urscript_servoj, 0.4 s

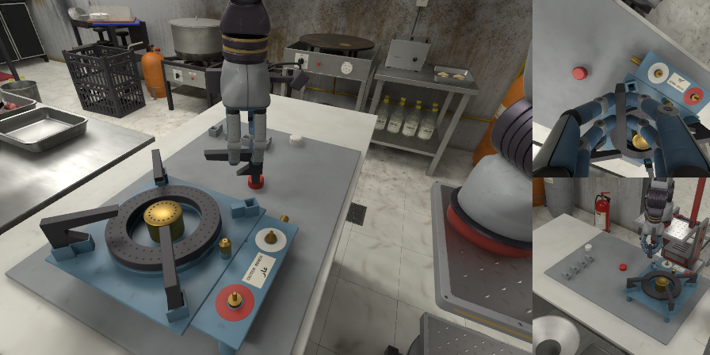R joints -24 18 108 0 54 -98, 740 206 172, 1 0 -100, -54 84 0, 8, tips 18 -13 146, 18 11 146, -18 12 146, -18 -12 146. Torso joints 400. Base. Camera 553 557 417, 31 -74 -59, -91 -41 4
servoj([-0.4255, 0.3127, 1.8821, -0.0009, 0.9393, -1.7150])
rq_move(239)
set_thumb([0.018, -0.013, 0.146])
set_index([0.018, 0.011, 0.146])
set_middle([-0.018, 0.012, 0.146])
set_ring([-0.018, -0.012, 0.146])
set_torso([0.400])
set_base([0.000, 0.000, 0.0000])

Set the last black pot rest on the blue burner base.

servoj([-0.4813, 0.3496, 1.8813, 0.0075, 0.9092, -1.8700])
rq_move(255)
set_thumb([0.018, 0.002, 0.138])
set_index([0.018, -0.012, 0.134])
set_middle([-0.018, -0.010, 0.134])
set_ring([-0.018, 0.010, 0.135])
set_base([0.000, 0.000, -0.0001])
